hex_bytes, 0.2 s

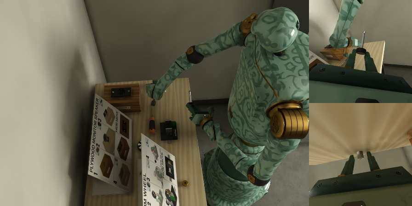R -61 1395 1140, -3 64 77, -100 0 -4, 38. L 128 1283 899, -49 13 86, 75 56 35, 26. Base. Camera 1415, -4 81 58, 100 5 0

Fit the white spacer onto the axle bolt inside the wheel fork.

8047FC8018088087F9A75800800800800800800FFF800800800
